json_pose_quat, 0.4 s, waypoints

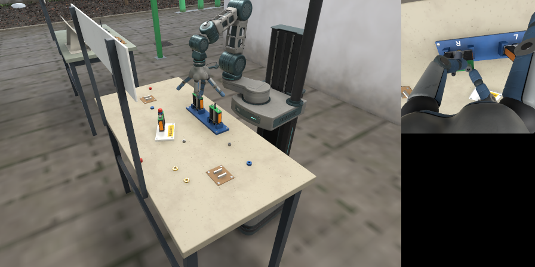R 330 -150 125, 0 0 -100, 84 54 0, 12, tips 0 -15 158, 124 0 138, 0 16 158, -124 0 138. Base. Camera 1042 829 732, -48 -66 -58, -80 60 -2
{"arm": {"position": [0.330, -0.150, 0.125], "rotation": [0.002, 0.479, 0.878, -0.002], "gripper": 0.012, "thumb": [0.000, -0.015, 0.158], "index": [0.124, 0.000, 0.138], "middle": [0.000, 0.016, 0.158], "ring": [-0.124, 0.000, 0.138]}, "base": [0.000, 0.000, 0.000]}

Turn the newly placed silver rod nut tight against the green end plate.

{"arm": {"position": [0.329, -0.151, 0.125], "rotation": [-0.002, 0.796, 0.605, 0.000], "gripper": 0.000, "thumb": [0.000, -0.006, 0.153], "index": [0.115, 0.000, 0.146], "middle": [0.000, 0.004, 0.151], "ring": [-0.114, 0.000, 0.145]}}
